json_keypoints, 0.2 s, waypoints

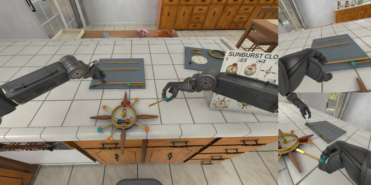R 482 -138 97, -26 39 -88, 90 44 -7, 15, tips 13 24 104, 20 51 105, 5 52 105, -8 35 49, -17 32 46. L 602 182 115, 6 -48 -88, -95 -30 10, 32, tips 13 -17 105, 20 -61 105, 5 -62 105, -8 -34 55, -18 -33 50. Base. Head -1 49. Camera 132 -1 544, 65 -1 -76, -1 -100 0
{"right": {"points": [512.5, -184.9, 203.6, 466.0, -145.7, 98.7, 497.5, -130.4, 96.3], "thumb": [12.6, 23.8, 104.3], "index": [19.9, 50.8, 105.0], "middle": [5.0, 52.2, 105.0], "ring": [-8.2, 34.8, 48.8], "little": [-17.3, 31.9, 45.6]}, "left": {"points": [594.9, 239.5, 220.2, 576.8, 174.1, 117.8, 626.3, 189.6, 112.5], "thumb": [12.8, -16.9, 104.7], "index": [20.2, -61.5, 105.2], "middle": [5.5, -61.8, 105.2], "ring": [-8.4, -33.8, 55.0], "little": [-18.3, -32.6, 49.7]}, "base": [0.0, 0.0, 0.000], "head": [-0.014, 0.856]}

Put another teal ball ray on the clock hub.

{"right": {"points": [538.3, -129.6, 166.7, 494.6, -89.1, 62.0, 512.4, -78.9, 60.6], "thumb": [12.9, 35.4, 101.2], "index": [19.0, 45.6, 103.4], "middle": [4.7, 46.8, 103.0], "ring": [-8.4, 35.0, 48.4], "little": [-16.8, 31.8, 45.7]}, "left": {"points": [595.1, 240.2, 220.0, 577.1, 174.7, 117.8, 626.4, 190.1, 112.4], "thumb": [12.1, -16.1, 104.8], "index": [20.1, -61.0, 105.1], "middle": [5.5, -62.0, 105.2], "ring": [-8.4, -33.8, 55.1], "little": [-18.1, -32.6, 49.7]}}
